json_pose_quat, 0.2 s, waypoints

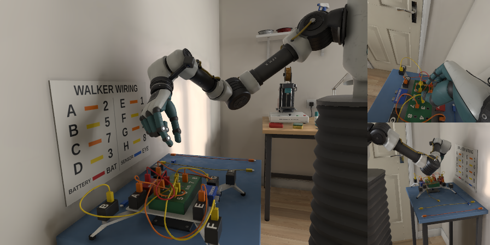R 514 -386 199, -8 42 -90, 99 17 -1, 9, tips 15 30 124, 15 64 126, 7 44 74, -10 40 66, -21 39 60. Base. Camera 883 -24 324, -74 -65 -16, -66 75 -4
{"arm": {"position": [0.514, -0.386, 0.199], "rotation": [0.171, -0.628, -0.746, -0.140], "gripper": 0.009, "thumb": [0.015, 0.030, 0.124], "index": [0.015, 0.064, 0.126], "middle": [0.007, 0.044, 0.074], "ring": [-0.010, 0.040, 0.066], "little": [-0.021, 0.039, 0.060]}, "base": [0.000, 0.000, 0.000]}

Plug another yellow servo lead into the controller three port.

{"arm": {"position": [0.511, -0.393, 0.184], "rotation": [0.182, -0.564, -0.796, -0.125], "index": [0.015, 0.064, 0.125], "middle": [0.007, 0.043, 0.074]}}
